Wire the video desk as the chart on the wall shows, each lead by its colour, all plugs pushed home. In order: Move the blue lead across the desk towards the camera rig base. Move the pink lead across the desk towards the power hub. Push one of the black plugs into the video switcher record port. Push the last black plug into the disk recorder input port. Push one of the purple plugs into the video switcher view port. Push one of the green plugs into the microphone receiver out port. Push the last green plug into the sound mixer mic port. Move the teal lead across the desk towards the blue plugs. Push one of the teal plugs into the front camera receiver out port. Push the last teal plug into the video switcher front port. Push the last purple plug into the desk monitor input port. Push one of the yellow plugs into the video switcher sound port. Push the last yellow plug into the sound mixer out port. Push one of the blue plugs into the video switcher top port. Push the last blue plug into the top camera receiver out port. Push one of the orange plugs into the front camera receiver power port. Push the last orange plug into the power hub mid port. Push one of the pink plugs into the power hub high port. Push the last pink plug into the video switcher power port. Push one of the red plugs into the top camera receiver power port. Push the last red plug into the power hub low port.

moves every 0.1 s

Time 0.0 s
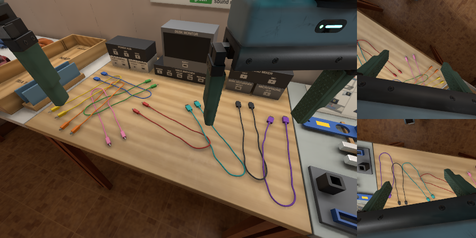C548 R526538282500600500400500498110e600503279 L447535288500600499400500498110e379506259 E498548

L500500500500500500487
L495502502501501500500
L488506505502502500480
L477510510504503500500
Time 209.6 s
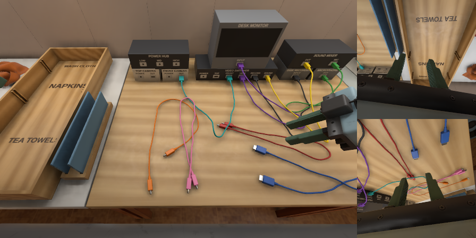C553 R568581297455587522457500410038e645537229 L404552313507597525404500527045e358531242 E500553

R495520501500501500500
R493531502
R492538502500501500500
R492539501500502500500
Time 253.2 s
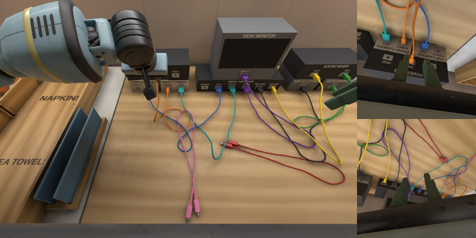C553 R579559302479595522428500431031e642529238 L480581347502585552400500502029e406535292 E500553

R459513478502469503500 L456477469495504500500
R459513478502469503500 L447480473494505500500e450491469
R460513478501469503500e495498514 L444481475493505501503e451491465
R461513478500468503500e492496519 L444481475493505501500e454494462
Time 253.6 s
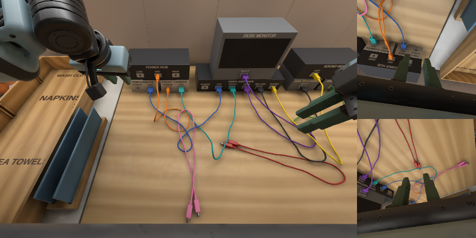C553 R561565292467594512467501406029e641529242 L458571335504589545400500509032e385531280 E500553

R461512478500469504500e490497522 L444481476493506501500e458497460
R461513477500469504500e488498526 L443481476493506501500e464497457
R462513477500469504500e483498530 L443482476493505501500
R462513477499469503500 L443481476494505501500
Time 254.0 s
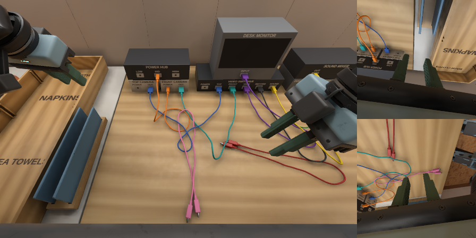C553 R544570283461592494515500401029e635528254 L434563325507593536402500517032e368529261 E500553

R463513477499469503500 L444481476494505501500
R463513477498468503500 L446482477494505501500
R463513477498469503500 L452484480494505501500
R463513477498469503500e460505541 L463488485495503501500
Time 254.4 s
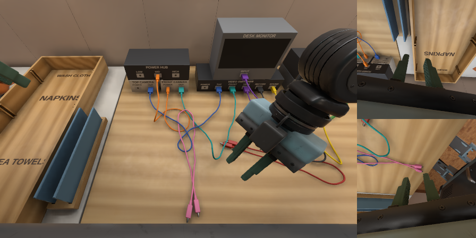C553 R528576273465590474559500419029e622530272 L411555316508596528403501525032e360531245 E500553

R464512477498469503500e456504538 L476492490497502501500
R465513477497469503500e450508536 L488496496
R467514479497470502500e449511532 L496499499
R472517482498474501500
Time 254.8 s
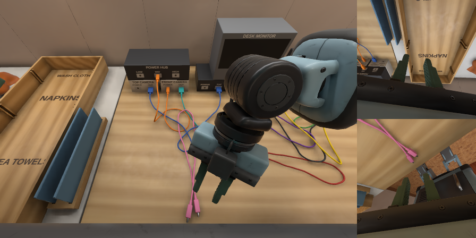C553 R512582263478588457589500455029e601534288 L404554313508596525404501527032e358532241 E500553

R477519486498480501500
R487521492499489501500
R496520497
R500512499
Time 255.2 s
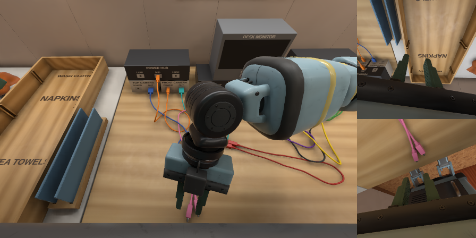C553 R506592259487587452596500473029e589540293 L404554313508597525404501527032e358532241 E500553

R501504500500500500500
hold
hold
R499510495500500500497
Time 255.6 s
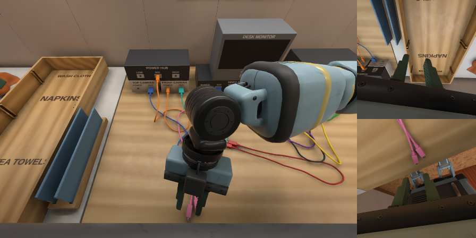C553 R506593259487587452596500473029e589541293 L404554313508597525404501527032e358532242 E500553

R498521489e496509502
R498529489e496512502
R499530494
R501523502
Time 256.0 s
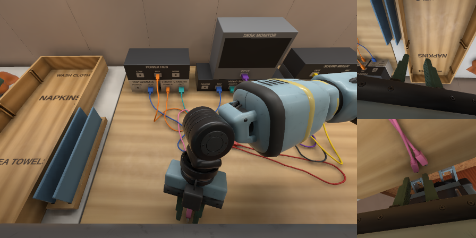C553 R505603255487587452596500474026e588546293 L404553313508596525404501527032e358532242 E500553

R503513509
R504506514
R504502515
R502501510
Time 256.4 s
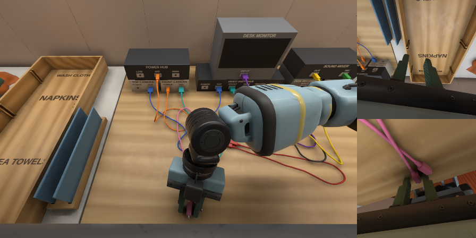C553 R507607260487586452596500473026e590548293 L404553313508596525404501527032e358532242 E500553

hold
R500500500
hold
hold
R502500502
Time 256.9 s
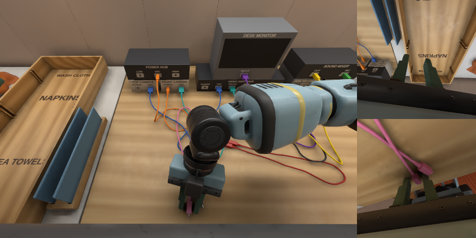C553 R507607261487587452596500473026e590548293 L404553313508597525404501527032e358532242 E500553

R504500504
R503500504
R501500502500500500474
hold
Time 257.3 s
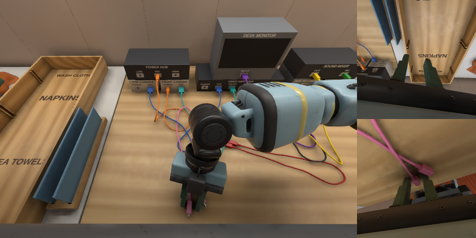C553 R508607262487587452596500474023e591548292 L404553313508597525404501527032e358532242 E500553

hold
hold
R500498499
R498489497
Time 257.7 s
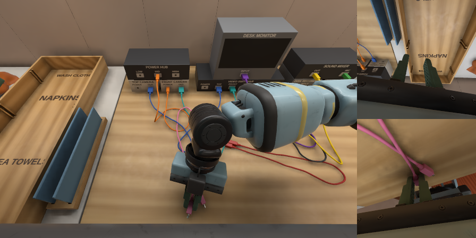C553 R508606262487587452596500474011e591548292 L404553313508597525404501527032e358532242 E500553

R496477496e497485502
R496464498500501500500e499476502
R498456503500504500500
R498461510499511500500
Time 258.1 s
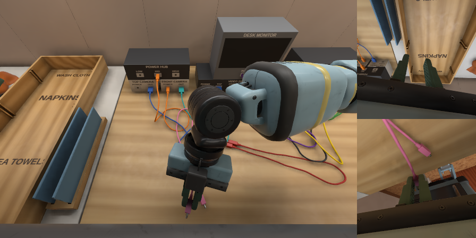C553 R507594261486587452596500472011e591539292 L404553313508597525404501527032e358532242 E500553

R496471516499518500500
R493485521500524500500e516487493
R492494526500529500500
R492499529500531500500
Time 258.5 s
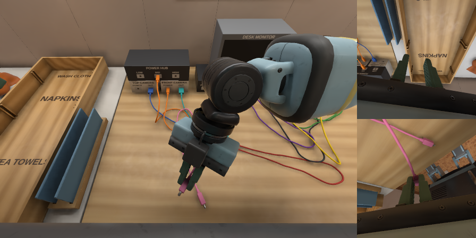C553 R504585271470587460580500440011e597535290 L404554313508596525404501527032e358532242 E500553

R493501530500532500500
R493499530501532500500e511491494
R494499529501531500500e507489495
R495499530501531500500e506487496
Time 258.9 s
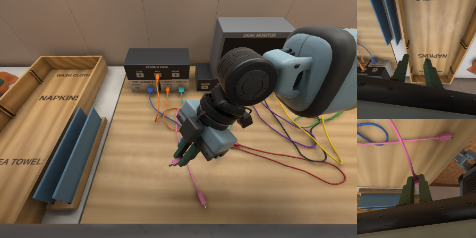C553 R501583284455587478543500410011e602530287 L404553313508597525404501527032e358531242 E500553

R495499530500531500500
R495500530500532500500
R495501530500532500500
R496499530501532500500
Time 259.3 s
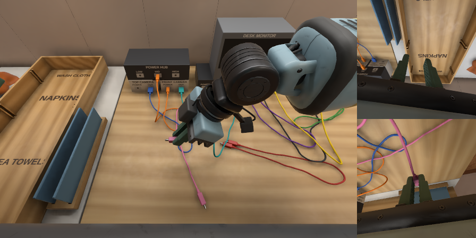C553 R499584297450587502496500400011e602526286 L404553313508597525404501527032e358532242 E500553

R497500530500532500500e489486502
R497500530500531500500
R497499530500531500500
R498499530500532500500
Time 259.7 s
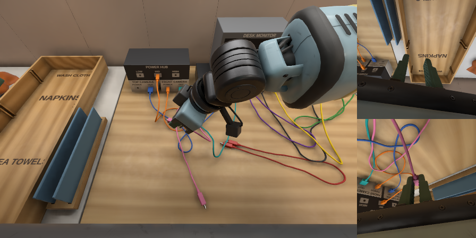C553 R498583310456587524451500413011e597521288 L404553313508597525404501527032e358532242 E500553

R498500529500532500500
R499500529501532499500e475491507
R499499529501532499500e473492507
R499499529500532500500e472496507
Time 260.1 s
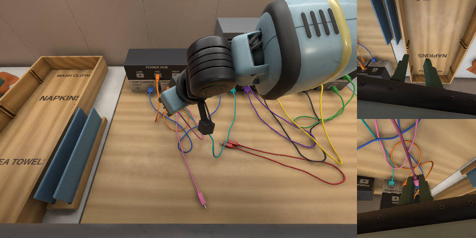C553 R497583322471587541420501440011e586519291 L404553313508597525404501527032e358532242 E500553

R499500528500532500500e471499507
R500500528501530500500e470500506
R500501529501528500500e470501505
R500503532500521500500e476504504
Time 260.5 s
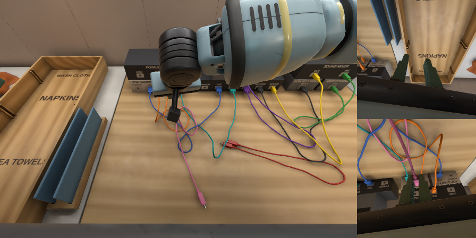C553 R497584336495587550401500488011e574519294 L404553313508597525404501527032e358532242 E500553

R500504535500513500500e480508504
R500505531500506500500e486508503
R500504523
R500502513
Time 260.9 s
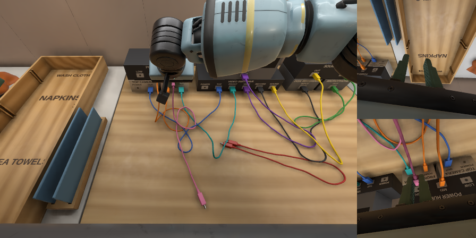C553 R498585349501587550400501501011e567522295 L404553313508597525404501527032e358532242 E500553

hold
hold
R500500500
R501501502
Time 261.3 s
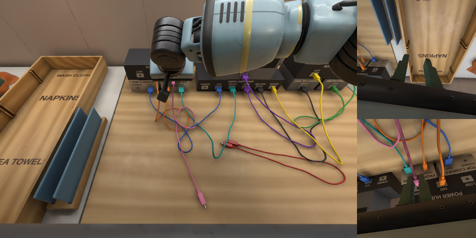C553 R498585350501587550400500501011e567522295 L404553313508597525404501527032e358532242 E500553

R502503508502500500500
R504506515504500500500
R503506517503500500500
R502503515502500500500
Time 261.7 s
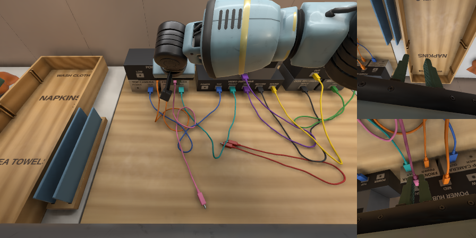C553 R499588355501585553400501501011e567525296 L404553313508597525404501527032e358532242 E500553

R501500513
R500500512
R500500512501500501500
R500500514
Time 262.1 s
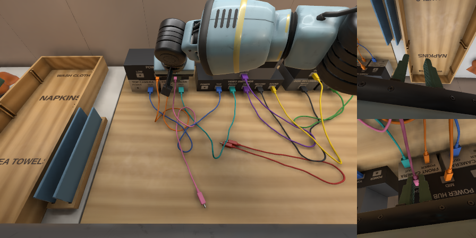C553 R499588360501585553400501501011e565526297 L404553313508596525404501527032e358532242 E500553

hold
R500500508
hold
hold
R500500505
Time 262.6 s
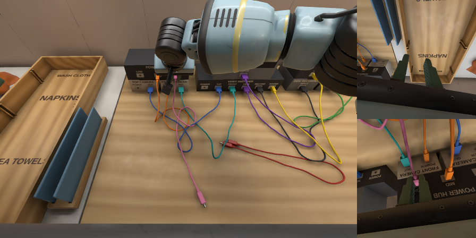C553 R499588361501585553400500501011e565527297 L404553313508596525404501527032e358532242 E500553

R500500502e499496500
R500500501
R500500499
hold
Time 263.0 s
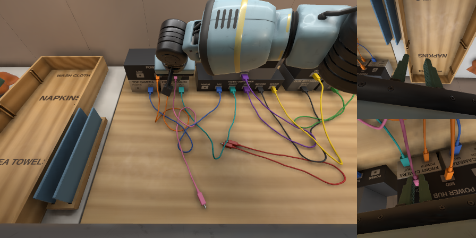C553 R499588360500584554400500501011e566526296 L404553313508597525404501527032e358532242 E500553

hold
hold
R500500499500500500518 L500500500500505500497
R500499498 L501500500500511501500
R500494491 L501500499500517500500
